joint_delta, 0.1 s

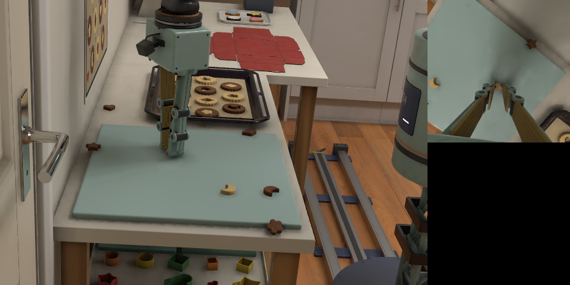R joints -25 48 108 0 24 -5, 704 311 839, 0 0 -100, 50 -87 0, 24. Torso joints 160. Camera 685 1638 1399, -4 -92 -39, -100 2 7

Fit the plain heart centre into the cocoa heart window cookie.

R500496501500503500498
